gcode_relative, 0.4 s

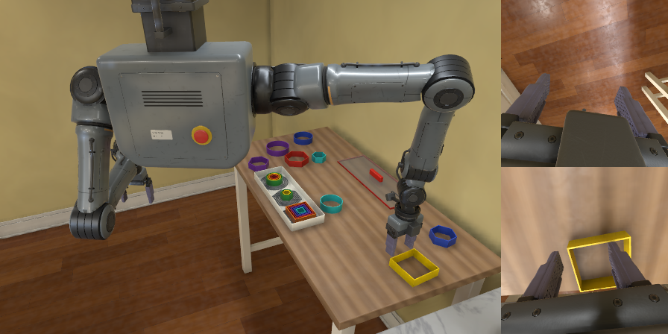R 90 -588 929, 0 0 -100, 52 -85 0, 64. L 231 317 971, 0 0 -100, 0 -100 0, 94. Base. Camera -834 -284 1753, 85 14 -51, 13 -99 -5

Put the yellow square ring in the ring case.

T1 G91 G1 X-25.9 Y-37.4 Z-8.8 A-0.4 B-0.2 C0.4 S64.0
